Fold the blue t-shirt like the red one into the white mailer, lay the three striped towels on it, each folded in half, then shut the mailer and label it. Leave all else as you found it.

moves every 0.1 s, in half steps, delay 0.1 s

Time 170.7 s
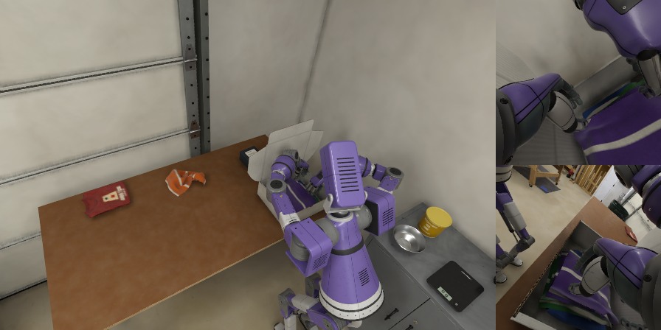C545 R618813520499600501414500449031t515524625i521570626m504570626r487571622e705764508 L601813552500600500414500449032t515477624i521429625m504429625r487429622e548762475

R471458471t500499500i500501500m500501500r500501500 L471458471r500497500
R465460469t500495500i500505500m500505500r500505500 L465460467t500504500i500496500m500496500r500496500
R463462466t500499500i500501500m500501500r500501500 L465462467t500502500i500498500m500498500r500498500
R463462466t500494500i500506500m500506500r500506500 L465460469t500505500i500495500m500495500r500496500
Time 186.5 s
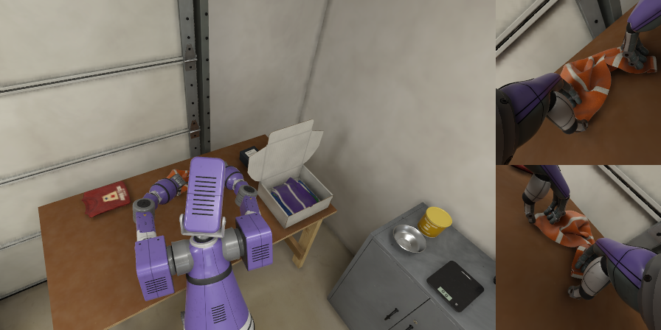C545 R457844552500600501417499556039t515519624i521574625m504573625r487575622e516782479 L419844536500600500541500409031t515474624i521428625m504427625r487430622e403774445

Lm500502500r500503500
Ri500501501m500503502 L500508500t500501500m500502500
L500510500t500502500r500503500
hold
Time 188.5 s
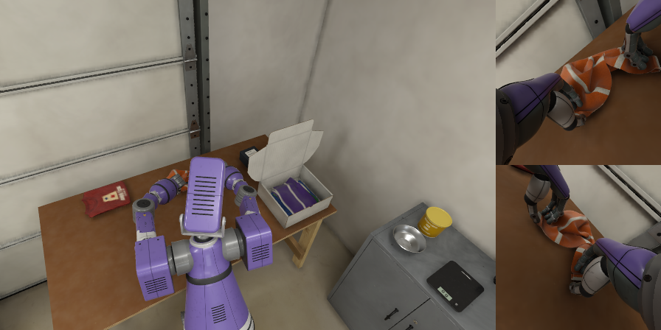C545 R457844552499600501417499556025t515528624i521567625m504569624r487566622e516782479 L419845536500600501541500409004t517457620i521440623m504436623r487436622e403775445

Rt500498501i500502501m500501501r500501500 Lt500493498i500505499m500504500r500503500
Rt499491503i500504502m500502502r500501500 L498506498t500500501i500502500m500500501
R500506500t499491504i500504502m500502502r500497500 L498508498t499503502i500501501r500503500
R500508500t499494502i500503501m500500502r500501500 Lt499505502i500500501m500499501r500503500
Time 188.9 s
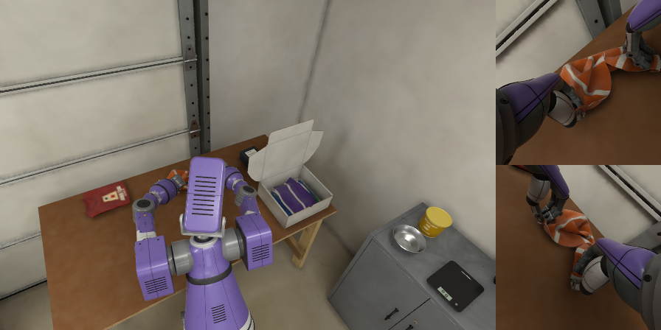C545 R457844552500600501417499556019t515531624i521564625m504566624r487566622e516782479 L419844535500600501541501409002t516457621i520441623m504439623r487439622e402775445

Ri500504501 Lt499506502i500499501r500503500
Rt500500501i500500501m500499501r500499500 Lm500500501
Rt500503499i500501500m500501500r500495500 Lt500504501
Rt501510497i500496499m500499500r500494500
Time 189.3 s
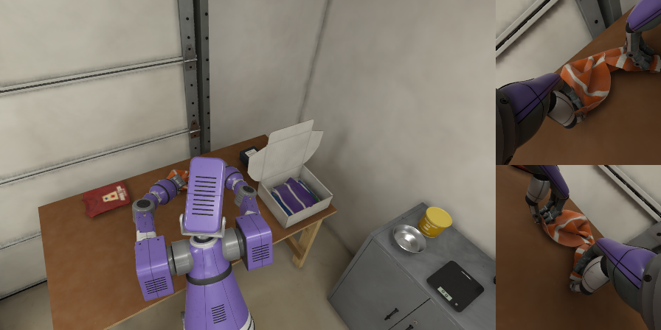C545 R457844552500600501417499556019t515530625i521563625m504565625r487564622e516782479 L419844536500600501541501409007t515462622i520441624m504439624r487442622e402775445

Rt501517495i500492498m500497499r500496500 Lt500502501m500499501
Rt502521493i500488497m500494499 Lt500496499i500501500m500501500
R502506498t499493502i500503501m500502501 Lt502484494i500508498m500504499
Rt499489504i500503502m500499502r500499500 Lt504472486i500516494m500508497
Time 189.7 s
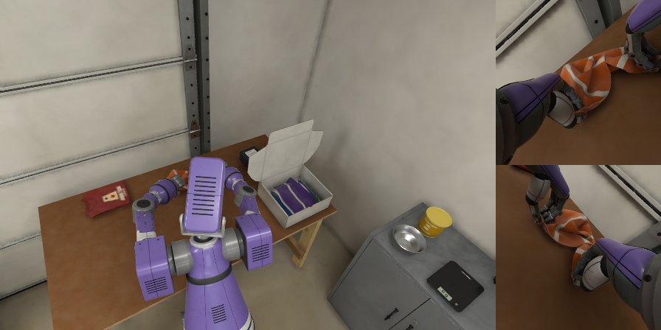C545 R457844552500600501417499556002t516543621i521558624m504562624r487560622e516782479 L419844536500600501541501409002t516459621i520443623m504440624r487442622e402775445

R500508498t499489503i500504501m500498501 Lt504473486i500516494m500508497r500501500
R500508500m500498501 Lt503475487r500502500
Rm500497501 Lt502478489i498515495m501504499
Rt501509497i500497499m500500501r500498500 Lt502481491i497513495r500502500
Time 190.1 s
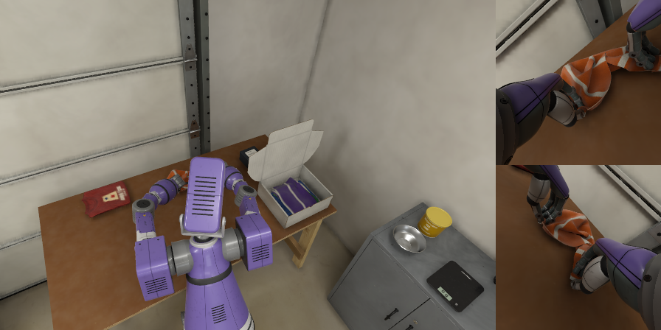C545 R457844552500600501417499556013t515533624i521560624m504561624r487559622e516782479 L419844535500600501541501409000t517456621i522443624m504444623r487443622e402775445

Rt503523492i500489497m500496499 Lt501485494i498511497m500503500r500502500
Rt504534484i499482493m500493496 Lt501489496i499509497m500502500r500502500
Rt503526487i499486494m500494497 L498510500t501493498i500507499m500500501
Rt504527485i499484493m500493497r500499500 Lt501487495i499510497m500502500r500502500
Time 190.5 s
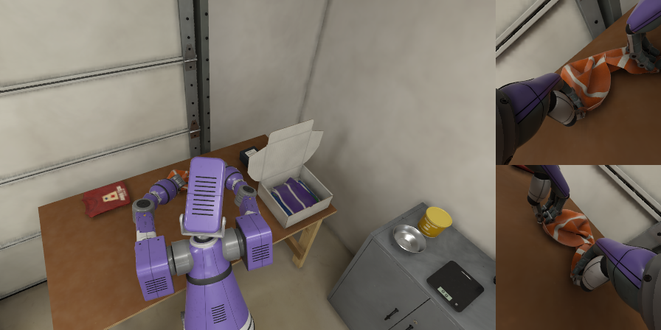C545 R457844552500600501417499556000t515544621i520556624m504557623r487557622e516782479 L419844536500600501541501409000t516457622i521443625m504445624r487446622e402775445

R500508500t505527484i499483492 Lt503475487i499517493m500506497
Rt505528484i499482492m501494498r500499500 L500510498t505468482i499521490m500509496
Ri500481492m501494498r500498500 L498508498
Rm501494498 Lr500501500
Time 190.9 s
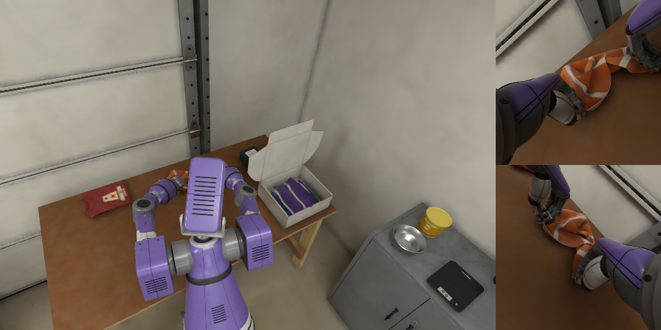C545 R457844552500600500417499556000t512545621i517557624m504556622r487556622e516782479 L419844536500600501541501409000t515457622i519443625m503446624r487447622e402774445

Rt507528484 Lt505468481i500522490
Ri503480491m501493498 Lm502508496r500501500
Rt507529484
Lt505467481
Ri502479491r500499500
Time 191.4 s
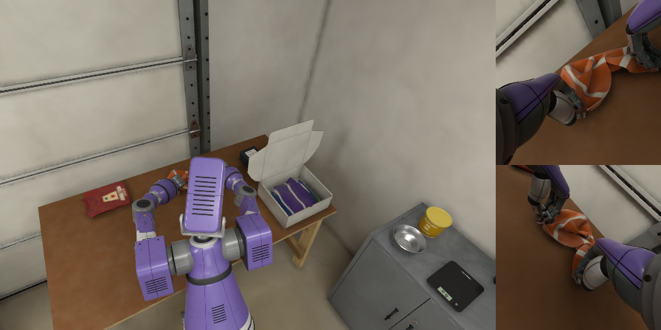C545 R457844552500600501417499556000t513545621i517557624m504556623r488555622e516782479 L419844535500600501541501409000t516457622i521443625m505446624r487448622e402774445

R500502498t507529483 L500502498m500509496
R500496498m501492497 L498496496i499523489r500501500
R502484498t505529483m500491497r500499500 L498484494
R502474496r500499500 L498474494
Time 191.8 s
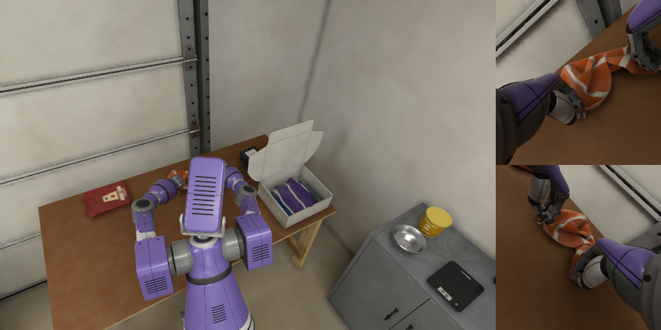C545 R457844552500600500417500556000t515547621i523554624m505556624r488554622e517782479 L419844535500600500541500409000t515456622i520443625m505446624r487448622e401774445

R500470496i496481491m500491496 L496470492
R498470494t505528483r500499500 L494472490
R498472494r500499500 L494474490
R496472492 L494474490
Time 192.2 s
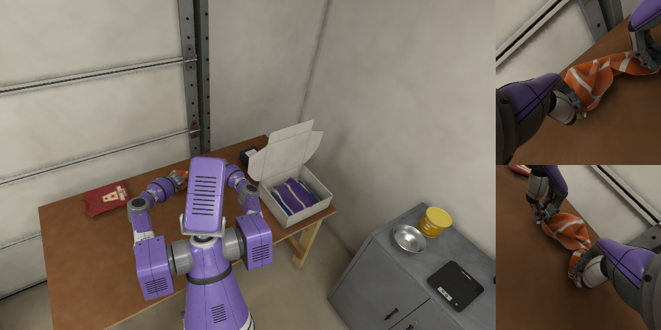C545 R457838551500600500417500556000t515548621i522554624m504555624r488553622e521780480 L418838533500600500541500409000t515456622i520443625m505446624r487449622e396770443

R496472492i497480490 L494472490
R496476492 L494474490
R498482494 L496480490
R498486496 L496486494
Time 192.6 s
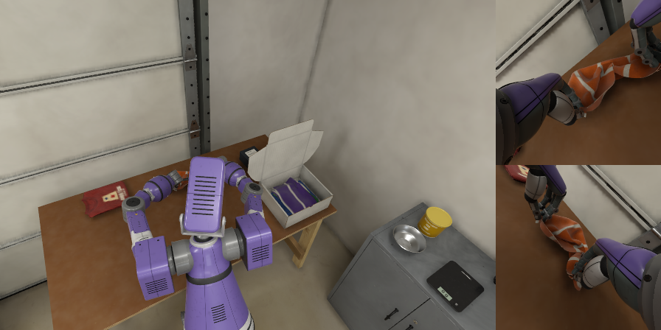C545 R457832549500600500417500556000t515548621i522554624m504555624r488552622e524778481 L417832531500600500541500409000t515456622i520443625m505446624r487449622e393768442

hold
hold
hold
hold
hold
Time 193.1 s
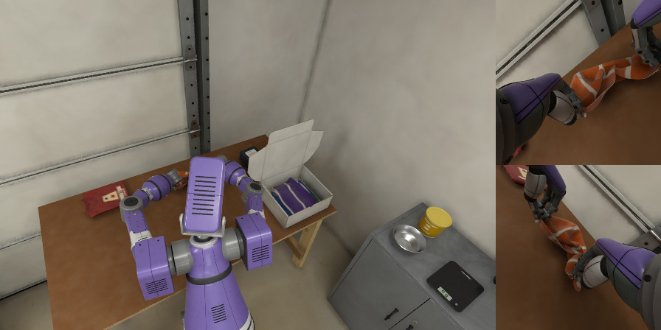C545 R456831549500600500417500556000t515548621i522554624m504555624r488552622e524778481 L416831530500600500541500409000t515456622i520443625m505446624r487449622e392767442

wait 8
R500490498 L494490494
R498478496500498500500 L489478488500502500500e478480489
R496462494 L479464479500504500500
R494456490500498500500 L473456475500504500500
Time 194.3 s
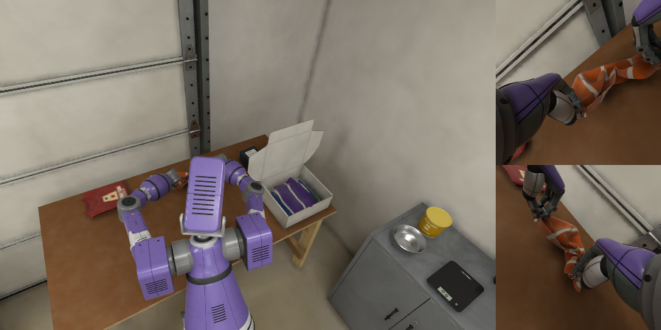C545 R456827549500600500417500555000t515548621i522554624m504555624r488552622e525776481 L414827528500600500540500408000t515456622i520443625m505446624r487449622e388764440

R494450490500498500500 L469450473500504500500
R496450492 L471450473498504500500
R496450492500498500500e508472506 L471450473498506500500
R494450492500496500500 L471450473
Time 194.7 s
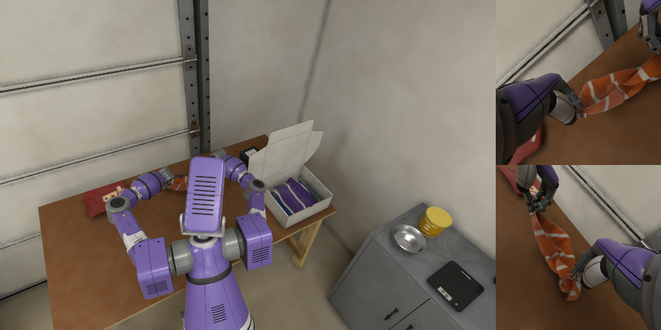C545 R455816547500600500416500554000t515548621i522554624m504555624r488552622e527772482 L408816522500600500537500407000t515456622i520443625m505446624r487449622e380759434

R494450492498496500500 L469450473500504500500
R494450492 L469450473500506500500e467470469
R494450490500498500500 L469450473500506500500
R496450490500496500500 L471450473498504500500
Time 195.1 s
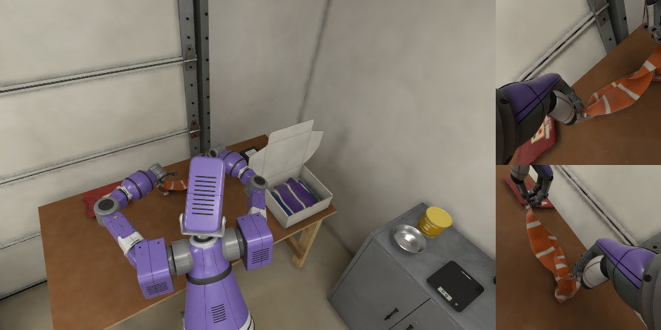C545 R454806545500600500415500552000t515548621i522554624m504555624r488552622e528767483 L402806517500600501533501406000t515456622i520443625m505446624r487449622e373753427

R496450492 L471450473498504500500
R496450492 L471450473498506500500
R496450492500498500500 L471450473500506500500
R498448492500496500500 L471450473500504500500
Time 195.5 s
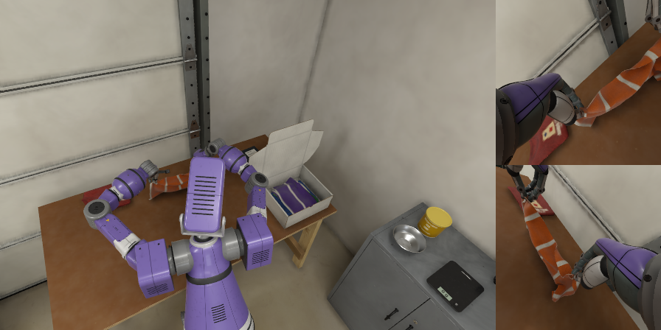C545 R453795543500600500414500551000t515548621i522554624m504555624r488552622e528762483 L396796511500600500530500405000t515456622i520443625m505446624r487449622e367749420

R496450492 L471450473500504500500
R496450492500498500500 L471452473498506500500e483474469
R496450492500498500500 L469450473
R496448492e498468500 L469448473500504500500
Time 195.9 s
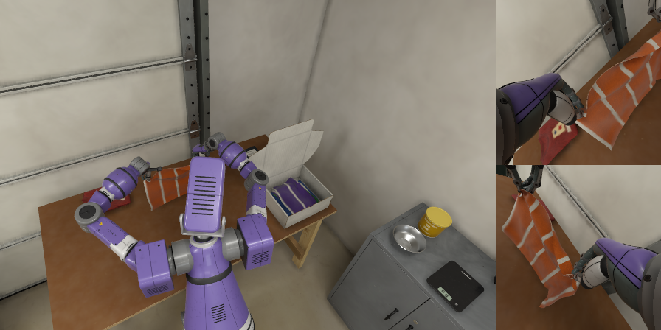C545 R453785541500600500413500549000t515548621i522554624m504555624r488552622e527757484 L390785505500600500527500404000t515456622i520443625m505446624r487449622e364744414

R498452492500498500500 L471450473500506500500
R498452492500496500500 L473452475500506500500
R498460494 L475462479498504500500
R498472496 L483472483
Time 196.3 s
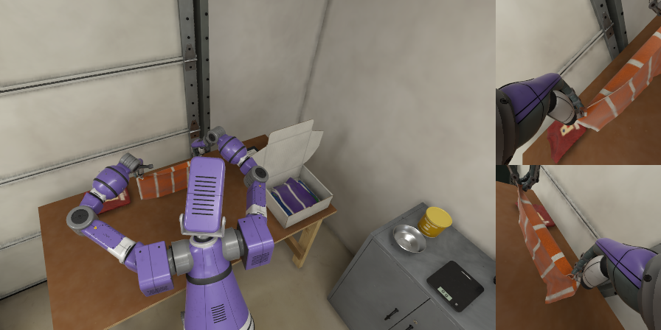C545 R452775539500600500412500547000t515548621i523554624m504555624r488552622e526752484 L384776500500600500523500403000t515456622i520443625m505446624r487449622e361742408

R500484500m501491496 L488484492
L494496496500500500500
R504500502 L498500500
R504502502 L498502500
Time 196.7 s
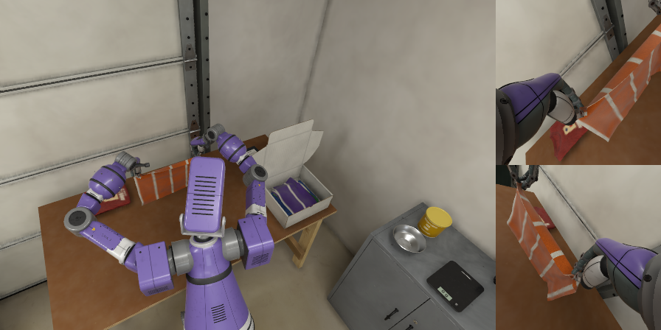C545 R451773539500600500412500547000t515548621i523554624m504556624r488552622e525751484 L383773499500600500523500403000t515456622i520443625m505446624r487449622e361742407

hold
hold
hold
hold
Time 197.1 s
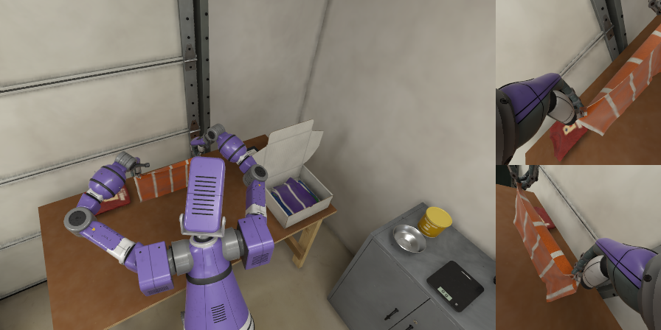C545 R451773539500600500412500547000t515548621i523554624m504556624r488552622e525751484 L383773499500600500523500403000t515456622i520443625m505446624r487449622e361742407

hold
hold
hold
hold
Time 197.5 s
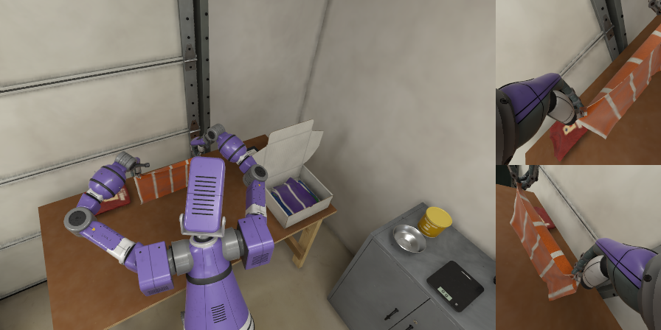C545 R451773539500600500412500547000t515548621i523554624m504556624r488552622e525751484 L383773499500600500523500403000t515456622i520443625m505446624r487449622e361742407

hold
hold
hold
hold
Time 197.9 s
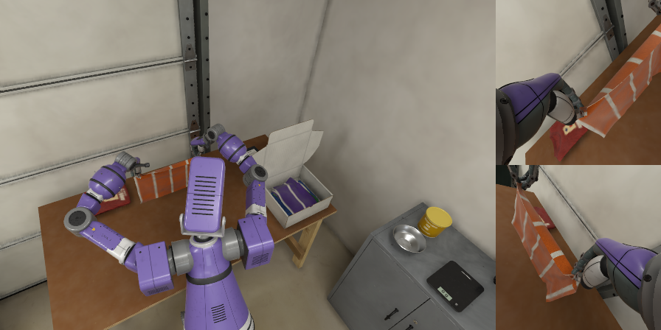C545 R451773539500600500412500547000t515548621i523554624m504556624r488552622e525751484 L383773499500600500523500403000t515456622i520443625m505446624r487449622e361742407

hold
hold
hold
hold
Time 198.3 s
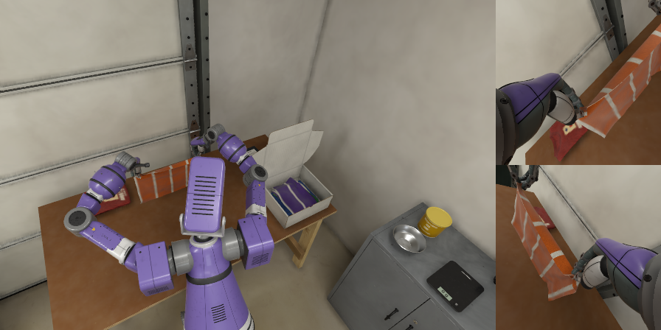C545 R451773539500600500412500547000t515548621i523554624m504556624r488552622e525751484 L383773499500600500523500403000t515456622i520443625m505446624r487449622e361742407

hold
hold
hold
hold
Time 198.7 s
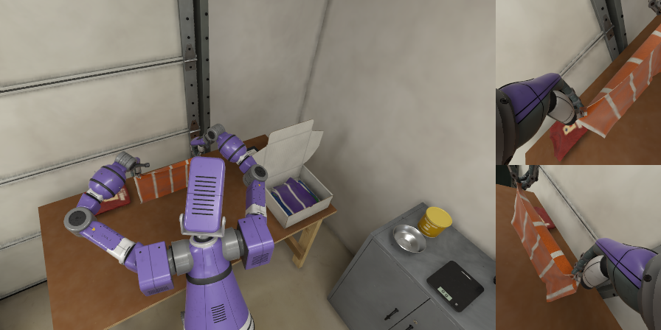C545 R451773539500600500412500547000t515548621i523554624m504556624r488552622e525751484 L383773499500600500523500403000t515456622i520443625m505446624r487449622e361742407

hold
hold
hold
hold
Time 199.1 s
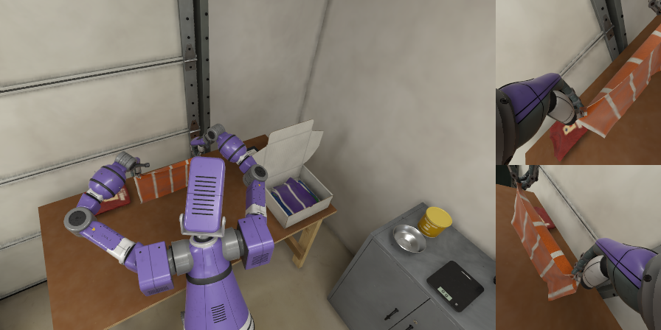C545 R451773539500600500412500547000t515548621i523554624m504556624r488552622e525751484 L383773499500600500523500403000t515456622i520443625m505446624r487449622e361742407

hold
hold
hold
hold
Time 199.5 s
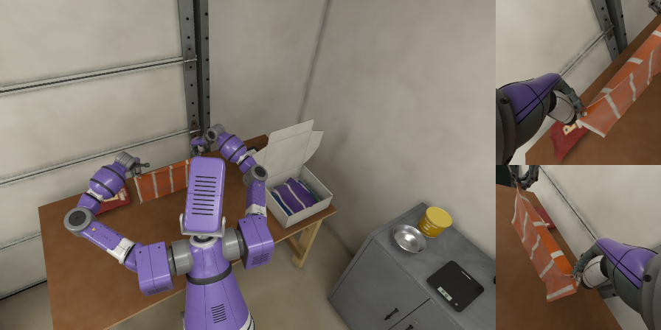C545 R451773539500600500412500547000t515548621i523554624m504556624r488552622e525751484 L383773499500600500523500403000t515456622i520443625m505446624r487449622e361742407

R500510508 L496510506
R498520512 L492518512
R493532518 L489530518
R491538520 L489538520
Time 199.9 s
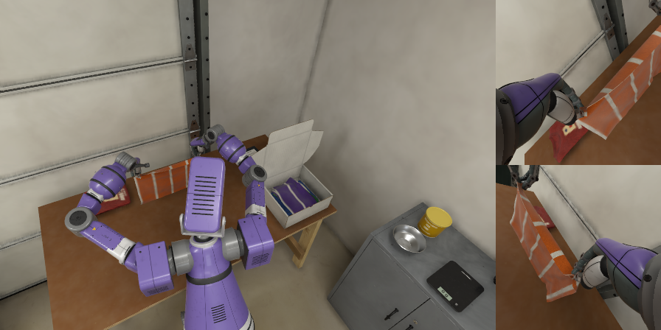C545 R450776541500600500412500547000t515548621i523554624m504556624r488552622e523752484 L382776501500600500523500403000t515456622i520443625m505446624r487449622e361743408

R493544516500500500500 L491544518
R498546510 L496548510
R502546502 L502546500e496512496
R506546494 L504546490
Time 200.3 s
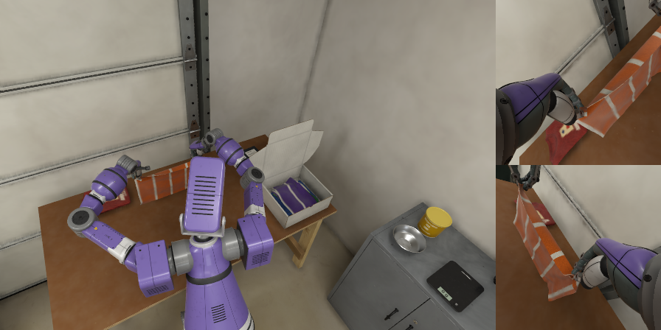C545 R449785543500600500412500547000t515548621i523554624m504555624r488552622e522756484 L382785503500600500523500403000t515456622i520443625m505446624r487449622e361746409

R513546485 L509542484
R515546481e540524496 L511546478
R517544477 L513546475
R517542475 L515544473
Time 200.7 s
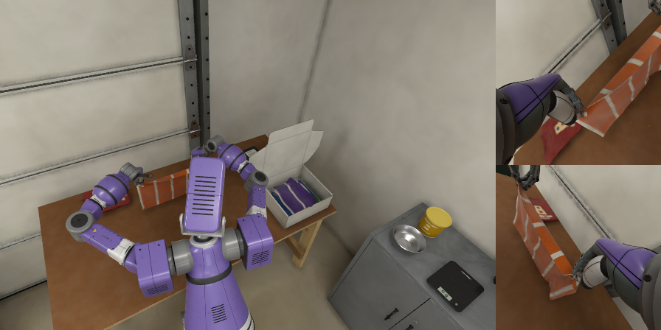C545 R451794539500600500412500547000t515548621i523554624m504555624r488552622e529761483 L384794499500600500523500403000t515456622i520443625m505446624r487449622e359749406

R519542473 L515542473
R519544473 L515542473
R519542473 L517542471
R519542473 L517542471
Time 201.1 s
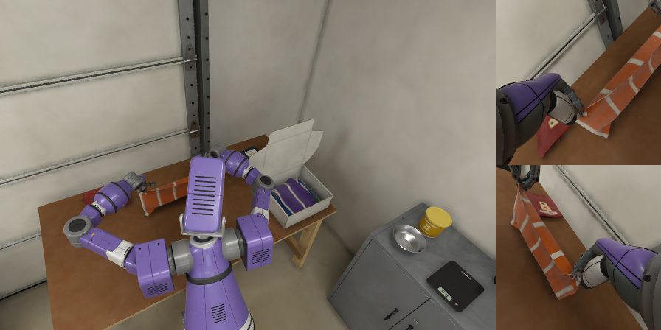C545 R455802533500600500412500547000t515548621i523554624m504555624r488552622e537767482 L387802494500600500523500403000t515456622i520443625m505446624r487449622e357753402

R519542473 L515542471
R519542473 L515542473
R519542473 L515542471
R519540473 L517540469e496506488
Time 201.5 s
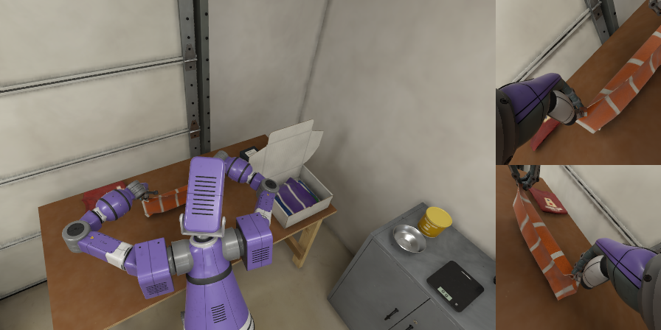C545 R458810527500600500412500547000t515548621i523554624m504555624r488552622e543771479 L390810488500600500523500403000t515456622i520443625m505446624r487449622e356756399

R521540471 L517538469e496506488
R519538469 L517536469
R521538469 L517538467
R521538469 L517538467
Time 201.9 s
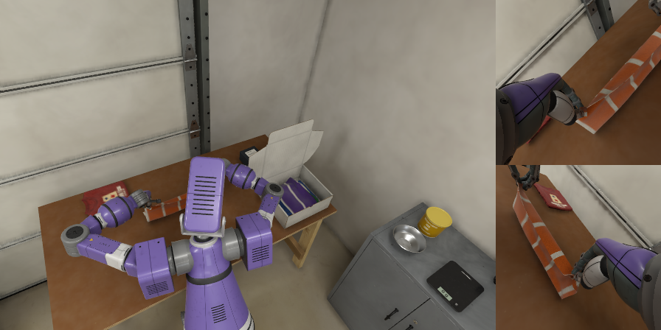C545 R462818521500600500412500547000t515548621i523554624m504555624r488552622e549775476 L394817482500600500523500403000t515456622i520443625m505446624r487449622e355758396

R521538469 L519538467
R521536467e531508483 L519536467
R521536467e531506483 L519536467
R521536469 L519534467
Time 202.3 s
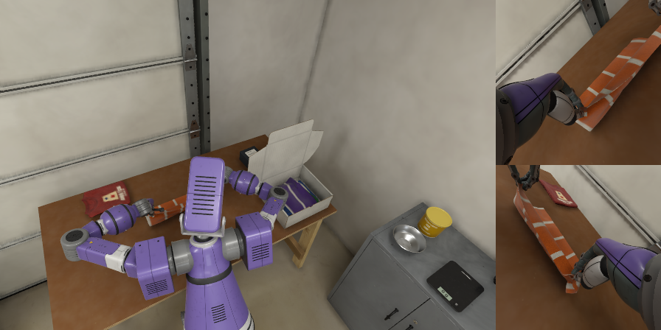C545 R466824514500600500412500547000t515548621i523554624m504555624r488552622e555777473 L398825475500600500523501403000t515456622i520443625m505446624r487449622e355761394

R523536467 L519536465
R523532467 L517532465
R523532465 L519530465
R523530465 L522528463
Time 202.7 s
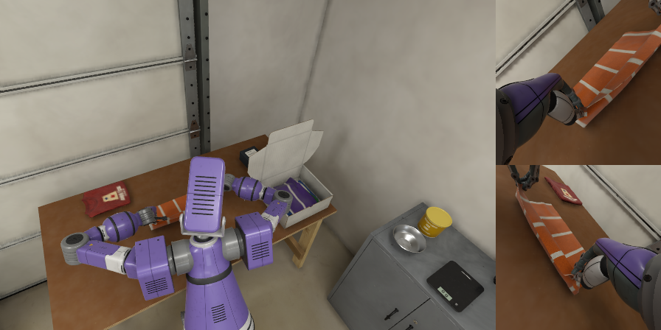C545 R470831507500600500412500547000t515548621i523554624m504555624r488552622e561779469 L402831468500600500523500403000t515456622i520443625m505446624r487449622e355765392

R524526463 L522526463
R526524461 L522524461
R526524461 L522522459
R526524459 L524522459e500508494
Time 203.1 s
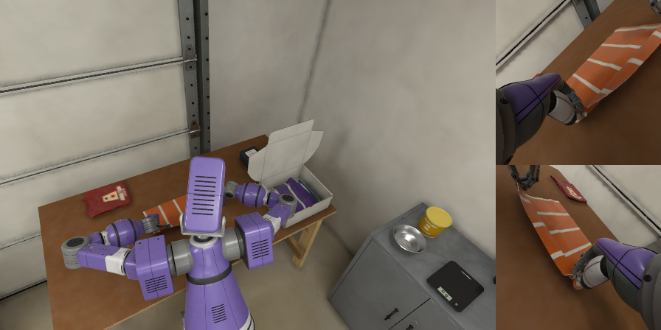C545 R475836500500600500412500547000t515548621i523554624m504555624r488552622e567780465 L407836460500600500523500403000t515456622i520443625m505446624r487449622e355768390

R526524459 L522522459
R524522461 L522522461
R521520467 L517520467
R515514477 L513512477
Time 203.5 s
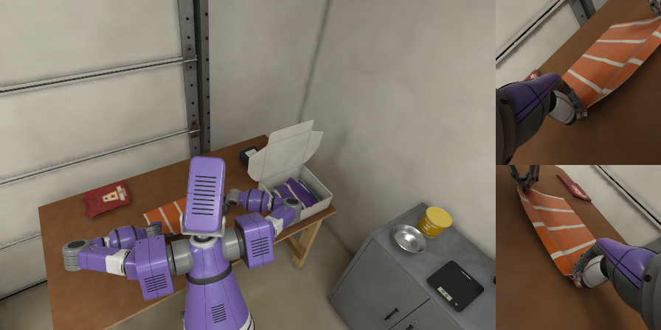C545 R479840492500600500412500547000t515548621i523554624m504555624r488552622e572781460 L411840452500600500523500403000t515456622i520443625m505446624r487449622e355771389

R510508488 L507506486
L502504494
hold
R502502500
